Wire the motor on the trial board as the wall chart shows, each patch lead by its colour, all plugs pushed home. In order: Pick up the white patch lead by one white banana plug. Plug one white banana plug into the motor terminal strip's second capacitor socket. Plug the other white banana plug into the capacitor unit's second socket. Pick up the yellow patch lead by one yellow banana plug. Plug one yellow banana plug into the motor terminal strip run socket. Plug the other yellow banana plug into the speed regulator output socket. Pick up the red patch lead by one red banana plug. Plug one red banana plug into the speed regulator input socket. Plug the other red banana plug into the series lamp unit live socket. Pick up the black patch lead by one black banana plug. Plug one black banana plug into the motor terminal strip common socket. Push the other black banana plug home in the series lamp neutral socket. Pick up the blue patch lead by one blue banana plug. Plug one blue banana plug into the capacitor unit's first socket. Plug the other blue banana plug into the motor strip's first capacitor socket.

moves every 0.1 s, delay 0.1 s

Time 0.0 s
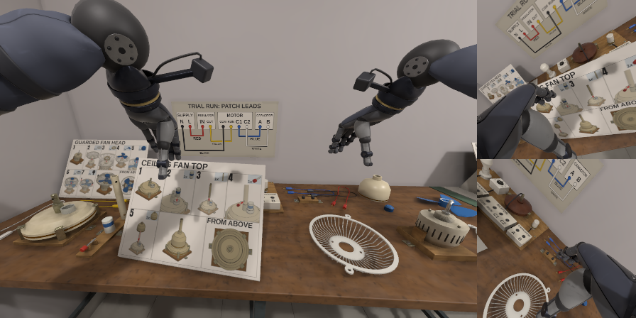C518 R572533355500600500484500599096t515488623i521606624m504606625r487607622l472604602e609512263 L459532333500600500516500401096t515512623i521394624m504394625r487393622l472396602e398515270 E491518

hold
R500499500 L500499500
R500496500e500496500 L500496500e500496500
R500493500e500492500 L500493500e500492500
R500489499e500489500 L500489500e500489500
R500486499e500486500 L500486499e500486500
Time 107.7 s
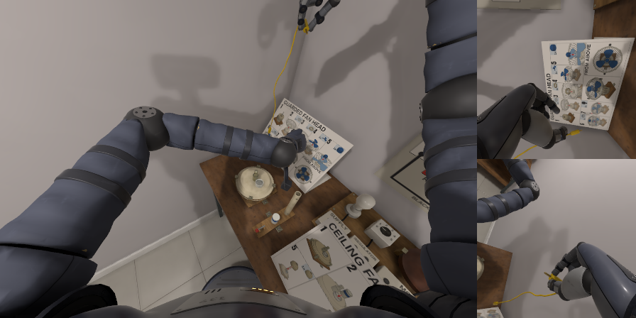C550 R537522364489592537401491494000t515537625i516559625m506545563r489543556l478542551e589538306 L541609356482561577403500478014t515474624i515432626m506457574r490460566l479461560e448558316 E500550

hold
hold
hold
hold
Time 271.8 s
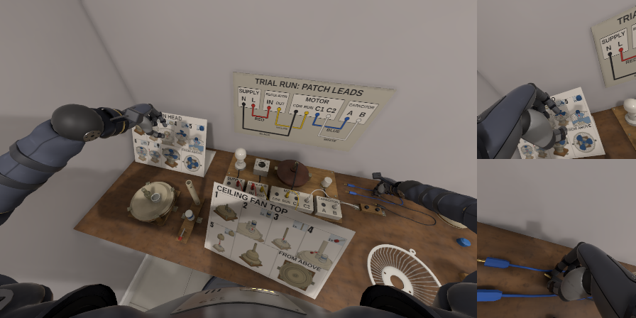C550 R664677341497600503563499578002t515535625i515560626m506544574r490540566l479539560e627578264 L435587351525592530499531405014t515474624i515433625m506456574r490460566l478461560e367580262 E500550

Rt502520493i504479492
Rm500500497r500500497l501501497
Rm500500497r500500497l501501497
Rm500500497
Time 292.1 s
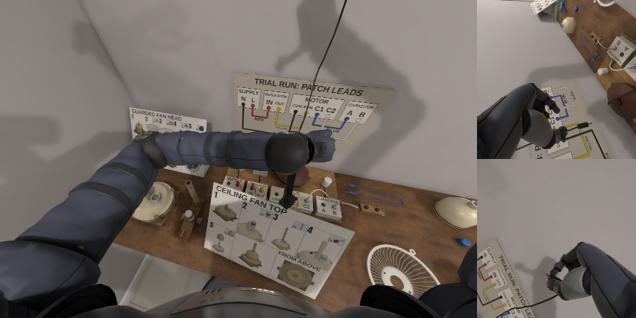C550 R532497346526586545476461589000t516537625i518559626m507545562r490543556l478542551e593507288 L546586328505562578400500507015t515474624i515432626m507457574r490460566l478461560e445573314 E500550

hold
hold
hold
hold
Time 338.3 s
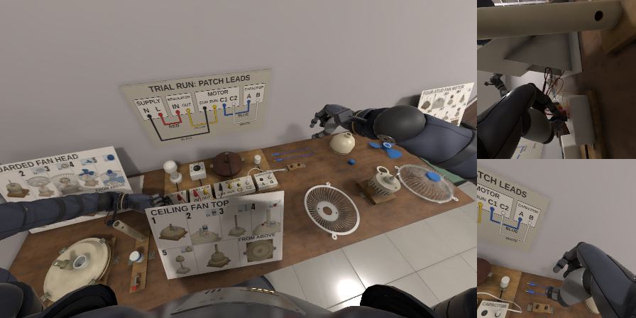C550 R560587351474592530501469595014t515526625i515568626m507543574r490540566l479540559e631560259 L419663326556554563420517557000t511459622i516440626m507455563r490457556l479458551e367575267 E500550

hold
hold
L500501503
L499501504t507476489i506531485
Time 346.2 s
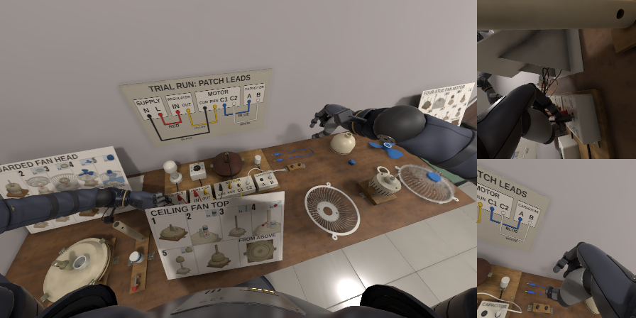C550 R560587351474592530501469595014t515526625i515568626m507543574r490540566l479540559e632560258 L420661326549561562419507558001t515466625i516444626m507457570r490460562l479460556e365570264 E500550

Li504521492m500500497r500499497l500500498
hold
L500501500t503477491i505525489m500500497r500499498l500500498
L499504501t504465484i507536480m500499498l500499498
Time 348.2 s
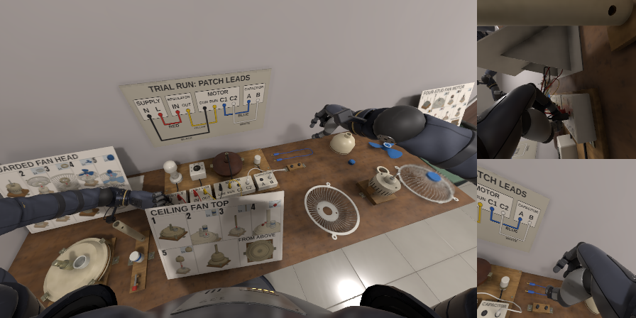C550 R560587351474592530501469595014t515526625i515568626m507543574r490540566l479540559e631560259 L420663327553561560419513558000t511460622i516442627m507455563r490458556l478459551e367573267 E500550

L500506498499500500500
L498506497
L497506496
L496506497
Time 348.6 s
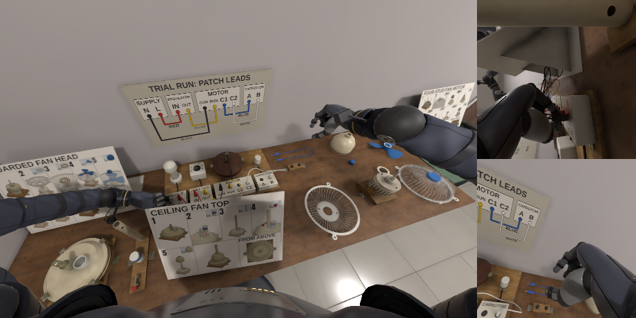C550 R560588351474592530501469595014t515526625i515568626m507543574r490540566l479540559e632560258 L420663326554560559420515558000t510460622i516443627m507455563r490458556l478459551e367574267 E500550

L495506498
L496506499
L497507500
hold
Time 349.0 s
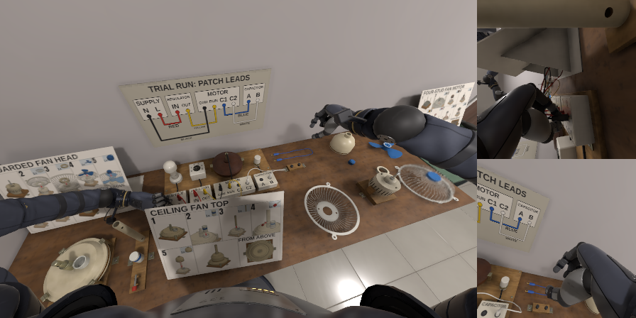C550 R560587351474592530501469595014t515526625i515568626m507543574r490540566l479540559e631560258 L419663326554560559420515558000t510460622i516443627m507455563r490458556l478459551e367574268 E500550

hold
hold
L499501501500500500500
hold
hold
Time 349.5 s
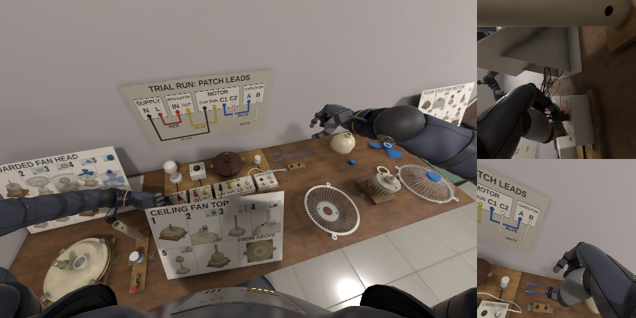C550 R560587351474592530501469595014t515526625i515568626m507543574r490540566l479540559e631560258 L420663327554560559420515558000t511460623i516443627m507455563r490458556l478459551e367574268 E500550

hold
L500500500500500500500
hold
hold
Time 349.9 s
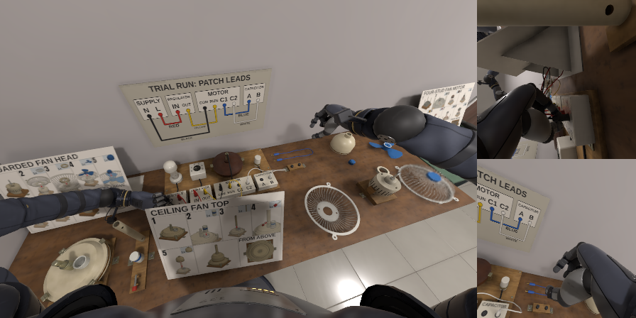C550 R560587351474592530501469595014t515526625i515568626m507543574r490540566l479540559e632560258 L420663327554560559420515558000t511460623i516443627m507455563r490458556l478459551e367574268 E500550

hold
hold
L500500500
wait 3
Lt508467483i508540478r499499500
Lt506481492i504526488m500501503r500500503l500500501
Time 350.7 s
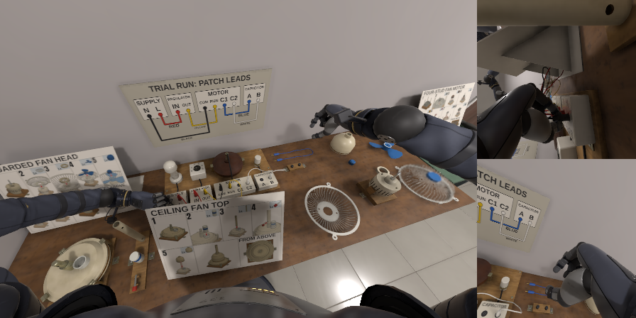C550 R560587351474592530501469595014t515526625i515568626m507543574r490540566l479540559e632560258 L420663326554560559420515558000t511460623i516443627m507455563r490458556l478459551e368574267 E500550

Lt504502500i500502497m500501507r500501504l500501503
Lt504513502i499490499r500502508l501502507
Lt504513501i498488498m500500506r500501504
Lt502512501i498488499m500500502
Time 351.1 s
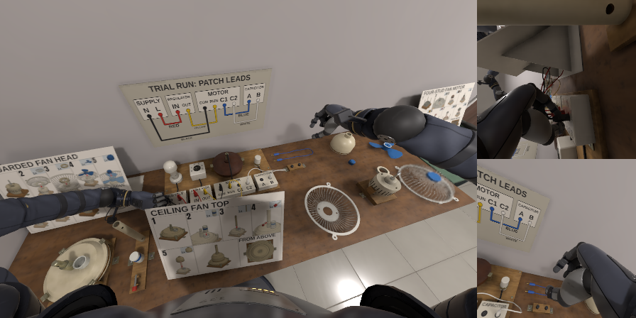C550 R560587351474592530501469595014t515526625i515568626m507543574r490540566l479540559e632560258 L420663326554560559420515558005t514468624i516439625m507456569r490459562l479460556e368574267 E500550

Lt500504500i499496500m500500502r500500502l500500502
Lm500500502
L498499498i500502501
L492497493500500502500t500499500m499500502r500500502
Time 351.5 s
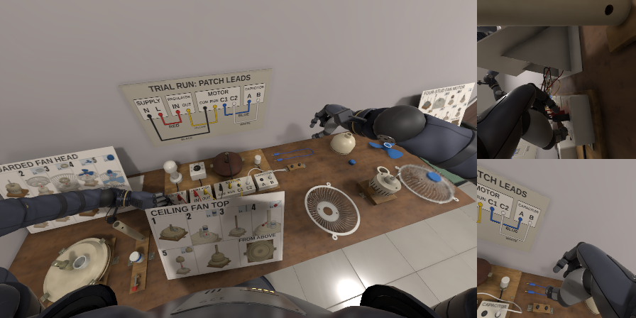C550 R560587351474592530501469595014t515526625i515568626m507543574r490540566l479540559e632560258 L420663326554560559420515558016t515475624i515431625m507457572r490459565l479461559e368574267 E500550

L486493489
L483484489499502501500
L483477489499503500500
L483476489499503499500
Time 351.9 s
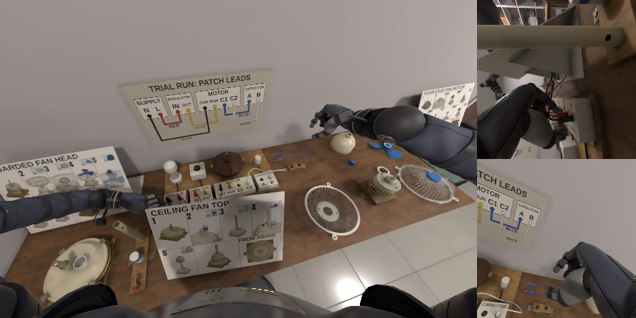C550 R560587351474592530501469595014t515526625i515568626m507543574r490540566l479540559e632560258 L414658322554561558421514559015t515474624i515432626m506457574r490459566l479461559e365570263 E500550

L483478486499503498500
L483483482500502498500
L485493478500500498500
L491505477500498499500
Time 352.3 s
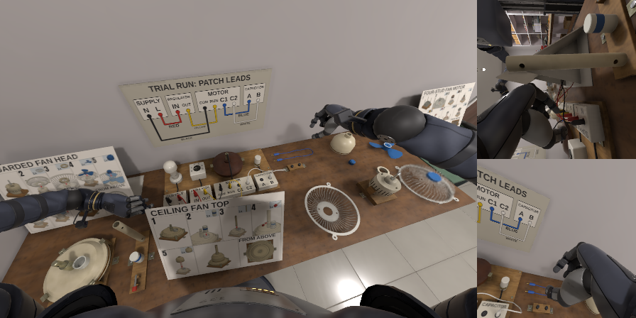C550 R560588351474592530501469595014t515526625i515568626m507543574r490540566l479540559e632560258 L407650315557560556423516562015t515474624i515432626m506457574r490459566l479461559e361565255 E500550

L496514479501496501500
L500515485501496502500
L501513487500498502500
L501508486
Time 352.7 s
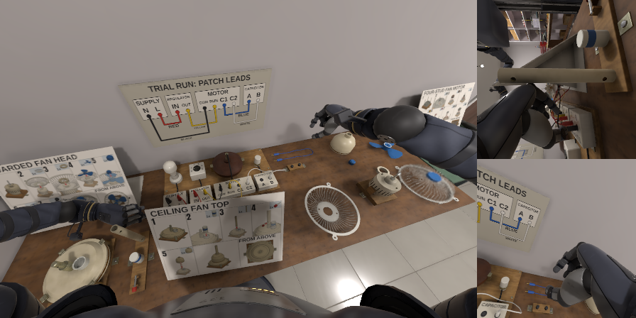C551 R560588350474592530501469595014t515526625i515568626m507543574r490540566l479540559e632560257 L405654309554561558420515558015t515474624i515432626m506457574r490459566l479461559e360564249 E500550

R499498496 Li500501500
L499502486
hold
L500500490504498500500
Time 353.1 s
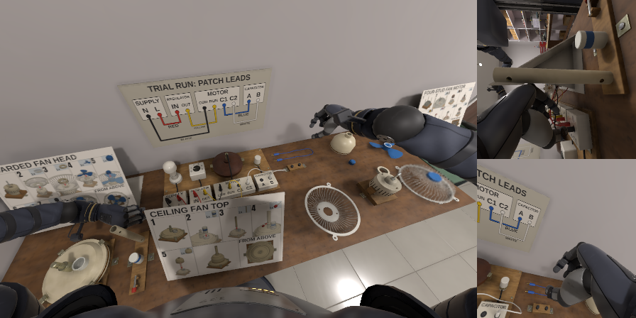C551 R560588351474592530501469595014t515526625i515568626m507543574r490540566l479540559e632560257 L405655308553563557420516558014t515474624i515432626m506457574r490459566l479461559e360565249 E500550

L500497499504495500500i500501499
L501493511503492500500
R501498496 L504487527503488501500
L507484539503485501500
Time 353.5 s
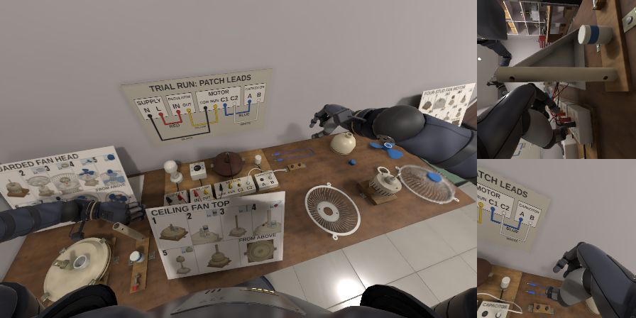C550 R560587351475592530501469595014t515526625i515568626m507543574r490540566l479540559e632560259 L405654314549562561416515552014t515474624i515433625m506457574r490459566l479461559e360564251 E500550

R502501502 L510482547502483500500i500500501
L511480548500481499500
L511478547500480497500e501495507
L511475545500479496500
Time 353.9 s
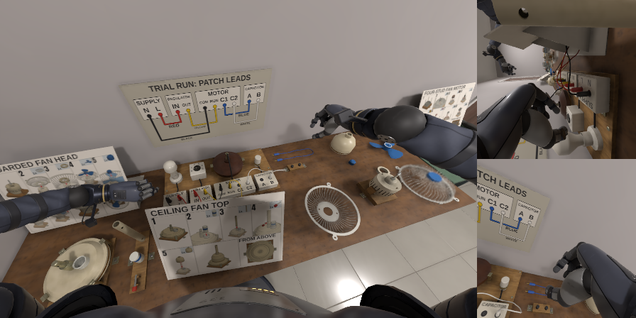C550 R560588351474592530501469595014t515526625i515568626m507543574r490540566l479540559e632560257 L409645333531562572405515528014t515474624i515433626m506457574r490459566l479461559e360563251 E500550

R499500499 L511472543498478494500
L512470541497478491500
L514468539497478488500
L515467535496478486500
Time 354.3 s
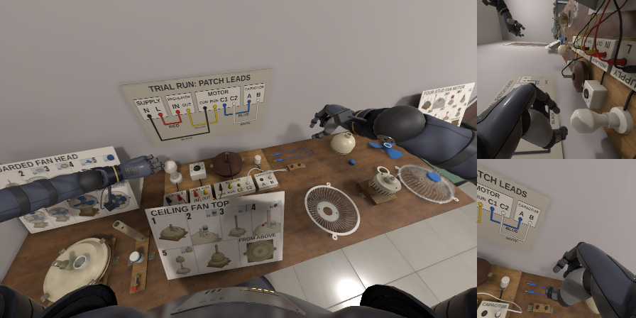C550 R560588351474592530501469595014t515526625i515568626m507543574r490540566l479540559e632560258 L413633352513562577404526495014t515474624i515433626m506457574r490459566l479461559e361563255 E500550

L514466529494478485500
L512469521493481486500
L509477512494487489500
L507484507496492491500
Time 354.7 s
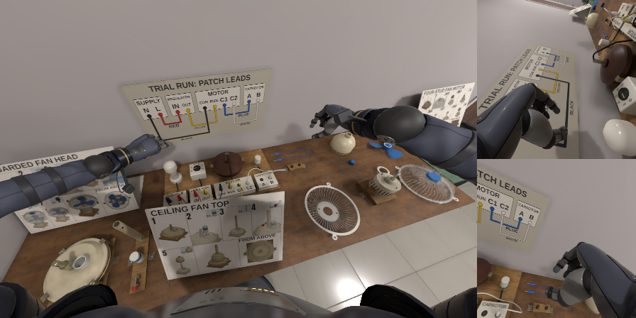C550 R560588351474592530501469595014t515526625i515568626m507543574r490540566l479540559e632560258 L419620363504568573417543465014t515474624i515433626m506457574r490459566l479461559e362565257 E500550

L506486506497493493500
L506487505496493493500
L506485504495492491500
L507478504493489489500e507531494
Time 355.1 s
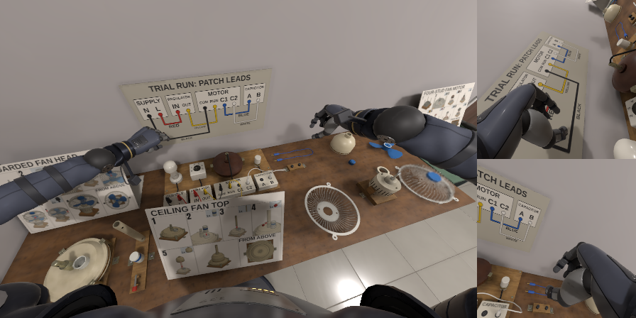C550 R560588351474592530501469595014t515526625i515568626m507543574r490540566l479540559e632560258 L422615365504573569427549453014t515474624i515433626m506457574r490459566l479461559e363572255 E500550

L509474501491487486500
L509471498489485484500
L510470495487485484500
L511472491486485484500
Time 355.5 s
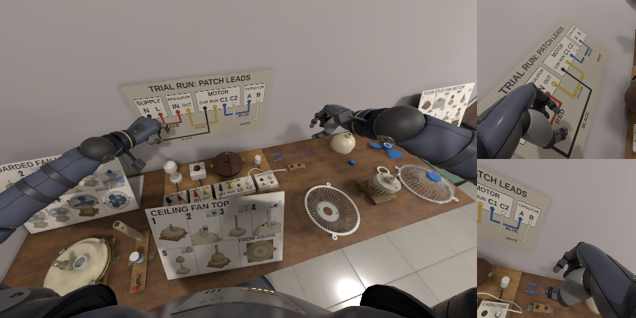C550 R560588351474592530501469595014t515526625i515568626m507543574r490540566l479540559e632560258 L426604365508581558450554432014t515474624i515433626m506457574r490459566l479461559e366583254 E500550

L512473486485485484500
L512474481484486485500
L512478479484487486500
L511482480486488489500
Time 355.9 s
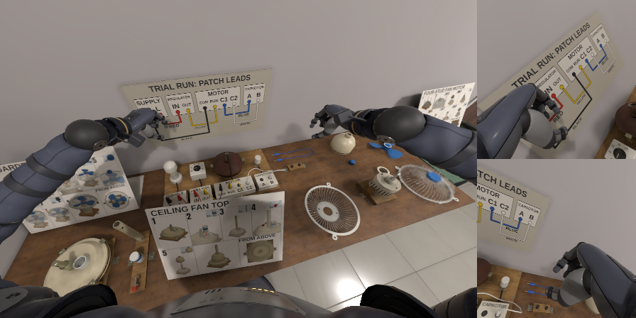C550 R560588351474592530501469595014t515526625i515568626m507543574r490540566l479540559e632560258 L431593357518590541479544413014t515474624i515433626m506457574r490459566l479461559e368585257 E500550

L509487483488490492500
L505492487491492494500
L503497492494494497500
L501499497
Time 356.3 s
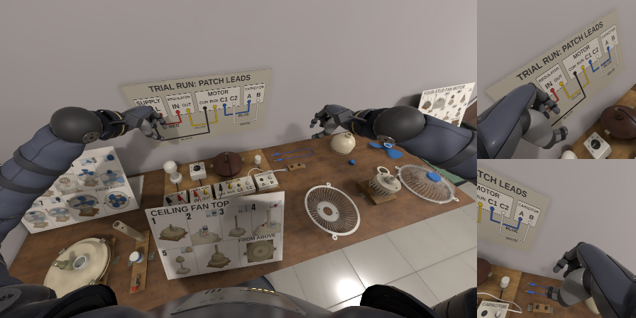C550 R560588351474592530501469595014t515526625i515568626m507543574r490540566l479540559e632560258 L435588350524593529497531405014t515474624i515433626m506457574r490459566l479461559e369585261 E500550

hold
hold
hold
B497500500
B489500500
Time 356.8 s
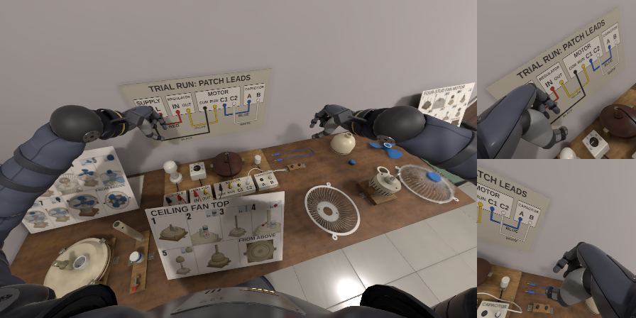C550 R560588351474592530501469595014t515526625i515568626m507543574r490540566l479540559e632560258 L435588349523593528498529404014t515474624i515433626m506457574r490459566l479461559e369585262 E500550

B478500500
B467500500
B456500500
B448500501
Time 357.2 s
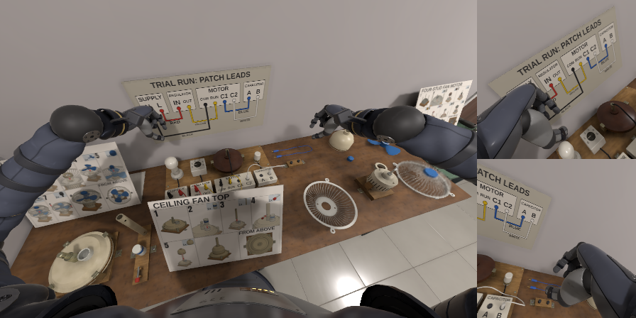C551 R560588350474592530501470595014t515526625i515568626m507543574r490540566l479540559e632560257 L435588349523593528498529404014t515474624i515433626m506457574r490459566l479461559e369585261 E500550

B442500501
R500499499 B438500500
B435500500
B435500500
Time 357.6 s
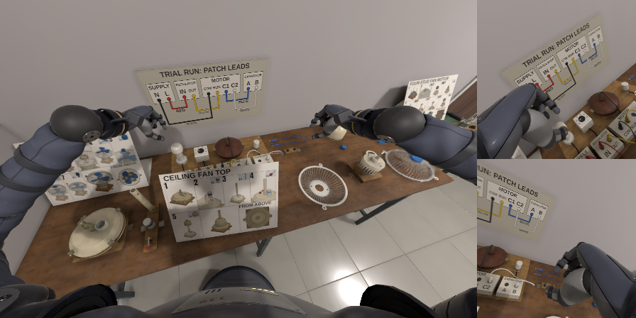C550 R560588351474592530501469595014t515526625i515568626m507543574r490540566l479540559e632560258 L435588349523593528498529404014t515474624i515433626m506457574r490459566l479461559e369585262 E500550

B438500501
B442500500
B449500500
B458500500
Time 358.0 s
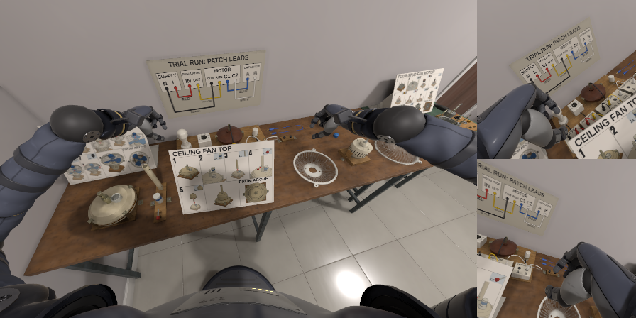C550 R560587351474592530501469595014t515526625i515568626m507543574r490540566l479540559e632560259 L435588350523593528498530405014t515474624i515433626m506457574r490459566l479461559e369585263 E500550

B468500501
B478500500
B490500500
B498500496
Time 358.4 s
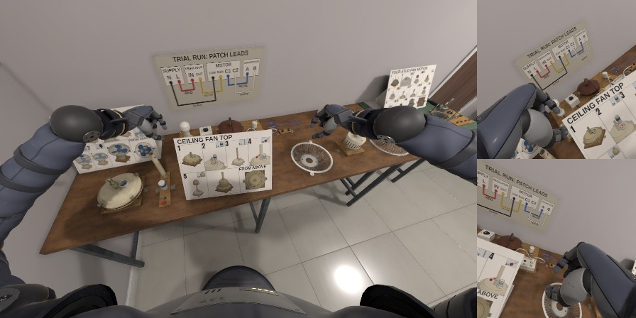C550 R560587351474592531501469595014t515526625i515568626m507543574r490540566l479540559e632560259 L435588350523593528498530405014t515474624i515433626m506457574r490459566l479461559e369585263 E500550

B501500488
B500500477
R502500499 L502499499 B500500467
B500500458
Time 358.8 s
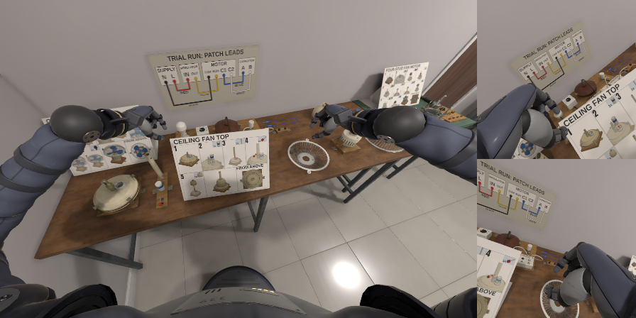C551 R560588350475592530501469595014t515526625i515568626m507543574r490540566l479540559e632560257 L435588349523593528498529404014t515474624i515433626m506457574r490459566l479461559e370585261 E500550

R502499498 L502499499 B500500450
R501500500 B500500443
B500500436
L501500500 B500500431
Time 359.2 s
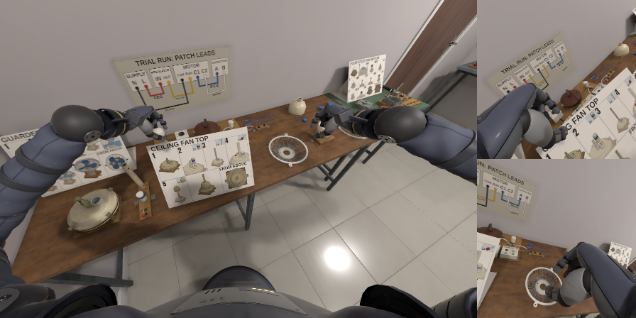C550 R561588351475592530501469595014t515526625i515568626m507543574r490540566l479540559e632560258 L435588350523593528498529404014t515474624i515433626m506457574r490459566l479461559e370585263 E500550

B500500426
B500500423
R501500499 B500500421
B500500421
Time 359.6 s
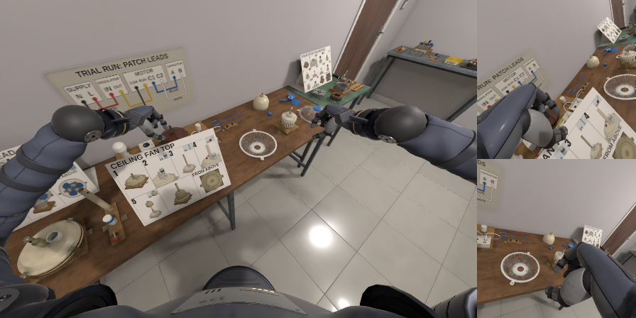C550 R561588350474592530501469595014t515526625i515568626m507543574r490540566l479540559e632560258 L435588350523593528498529404014t515474624i515433626m506457574r490459566l479461559e370585263 E500550

B500500421
B500500423
B500500426
B500500431
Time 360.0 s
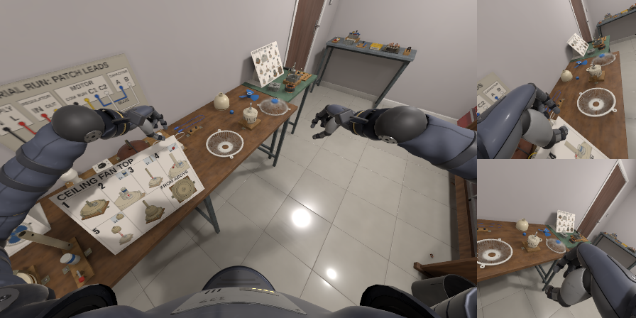C550 R561588350474592530501469595014t515526625i515568626m507543574r490540566l479540559e632560257 L435588350523593528498529404014t515474624i515433626m506457574r490459566l479461559e370585263 E500550

B500500437
B500500444
B500500452
R499500500 B500500460
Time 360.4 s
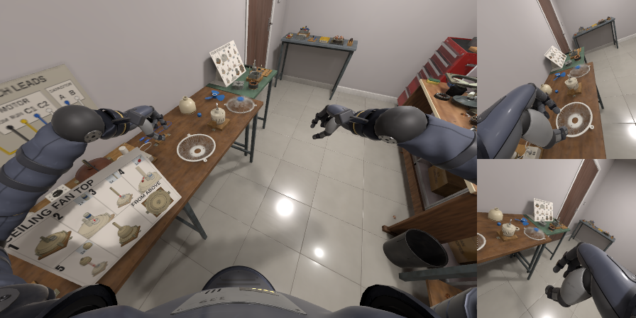C550 R561588350474592530501469595014t515526625i515568626m507543574r490540566l479540559e632560257 L435588350523593528498529404014t515474624i515433626m506457574r490459566l479461559e369585263 E500550

L498500500 B500500469
R498500500 B500500479
B500500489
R498499501 L498500499 B502500497
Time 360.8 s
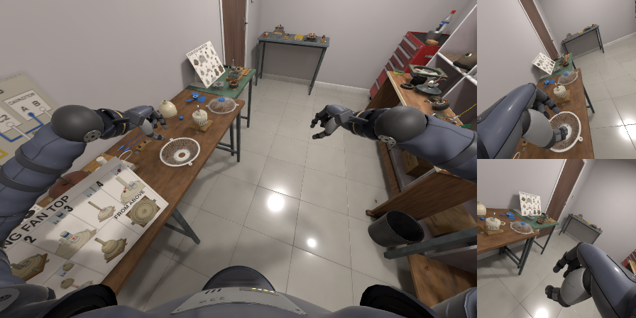C550 R560588350474592530501469595014t515526625i515568626m507543574r490540566l479540559e632560258 L435588350523593528498529404014t515474624i515433626m506457574r490459566l479461559e369585263 E500550

B506500500
B511500501
B517500501
B523500501
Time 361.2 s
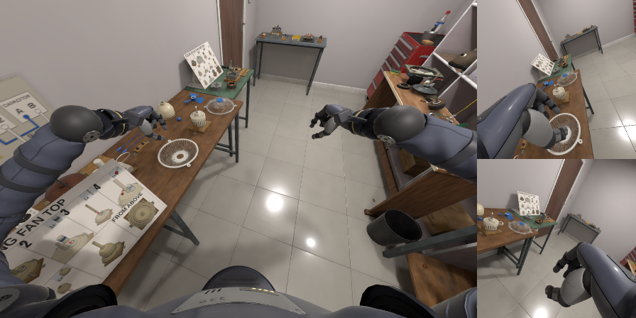C550 R560587351474592530501469595014t515526625i515568626m507543574r490540566l479540559e632560259 L435588350523593528498530405014t515474624i515433626m506457574r490459566l479461559e369585263 E500550

B528500500
B534500500
L500500501 B539500500
B544500500
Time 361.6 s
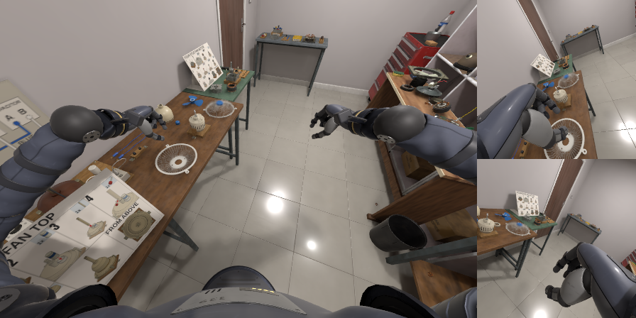C550 R560587351474592530501469595014t515526625i515568626m507543574r490540566l479540559e632560259 L435588350523593528498530405014t515474624i515433626m506457574r490459566l479461559e369585263 E500550

B549500500
B553500500
B557500500
B560500500
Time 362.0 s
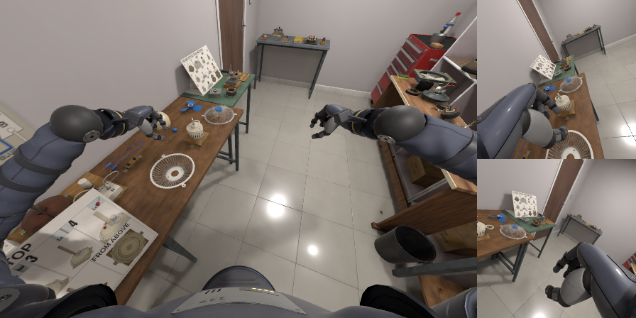C550 R560587351474592530501469595014t515526625i515568626m507543574r490540566l479540559e632560258 L435588349523593528498530404014t515474624i515433626m506457574r490459566l479461559e369585263 E500550

B563500500
B566500500
B569500500
B571500500
